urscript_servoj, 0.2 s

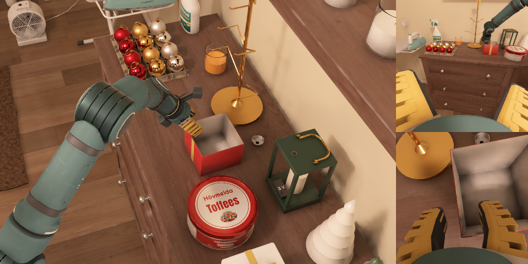R joints 52 29 6 92 101 -38 99, 411 -709 960, 1 -60 -80, -100 -1 0, 44. L joints 3 23 -2 117 76 68 32, 510 52 1147, 15 -98 -12, -98 -13 -14, 87. Torso joints 106. Camera -456 -356 2030, 59 -25 -77, -36 -93 3
servoj([0.9052, 0.5148, 0.1044, 1.6065, 1.7690, -0.6546, 1.7361]) # right
rq_move(125) # right
servoj([0.0516, 0.4049, -0.0435, 2.0406, 1.3281, 1.1878, 0.5628]) # left
rq_move(1) # left
set_torso([0.106])

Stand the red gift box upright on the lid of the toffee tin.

servoj([0.9019, 0.5579, 0.0828, 1.5920, 1.7207, -0.6315, 1.7883]) # right
rq_move(242) # right
servoj([0.0502, 0.4066, -0.0428, 2.0390, 1.3286, 1.1862, 0.5637]) # left
